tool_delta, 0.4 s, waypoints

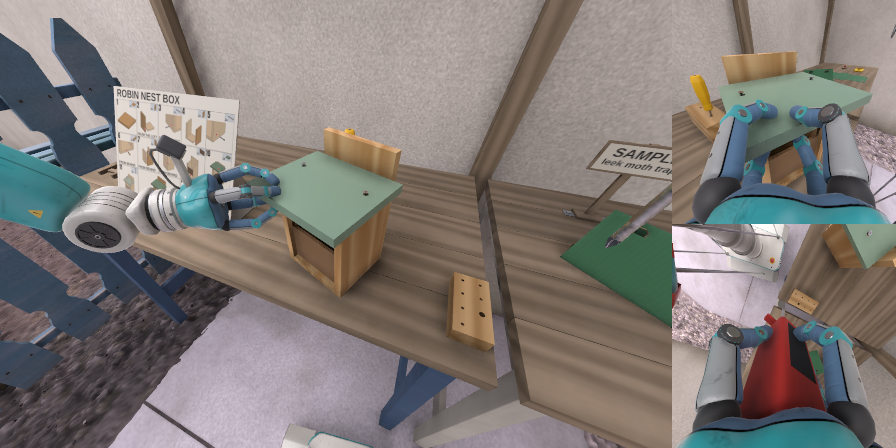R 193 -25 109, -2 100 0, 65 1 76, 34, tips 0 -24 122, 22 0 122, 0 23 122, -25 0 122. L -96 198 289, 96 1 29, 21 -70 -68, 17, tips 0 18 122, 19 0 122, 0 -13 123, -13 0 122. Base. Head 12 42. Camera 1243, 0 67 74, 100 0 0

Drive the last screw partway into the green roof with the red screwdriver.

R472525487499500536486t500539469i453499451m502452450r550499449 L509491472508509499485t500466473i454499445m500544438r543499441 B500500500
